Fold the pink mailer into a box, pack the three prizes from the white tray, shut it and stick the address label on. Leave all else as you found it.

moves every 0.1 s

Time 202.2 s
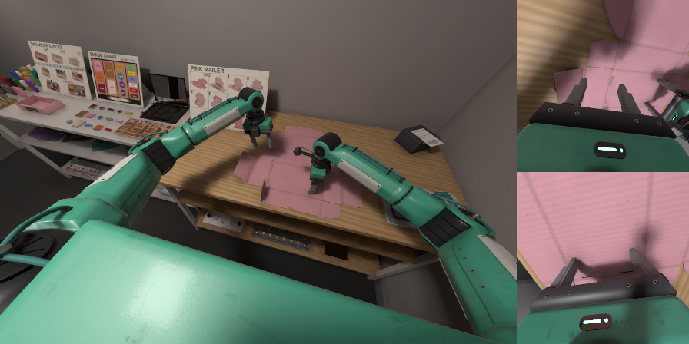C551 R559657362500600500526500597099e617603289 L506637397520598494594479474060e424596343

L506530520504500510500
L505536514503500508500
L503533508502500505500
L500525503e507505498
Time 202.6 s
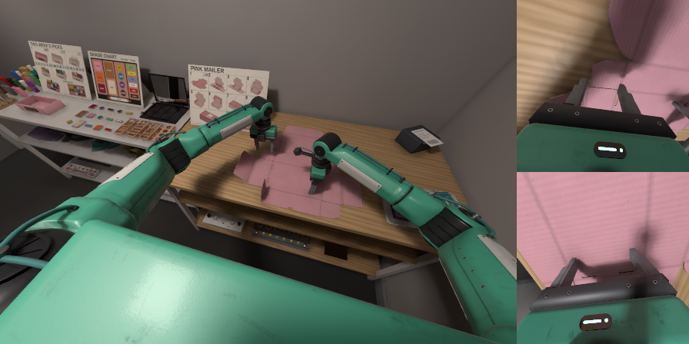C551 R559657362500600500526500597099e616603289 L508651404508600497596491473060e434598343

L500518500e502503499
L502512499
L504509499
L505506499
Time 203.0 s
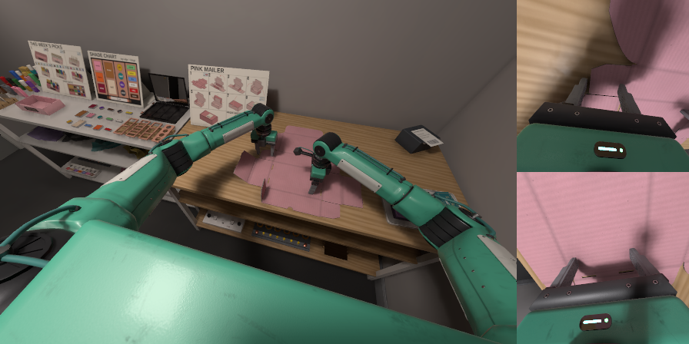C551 R559657362500600500526500597099e617603289 L509656404508600498596492473060e436599343

L506503499
L507501498
L506498499
L506495499500500499500
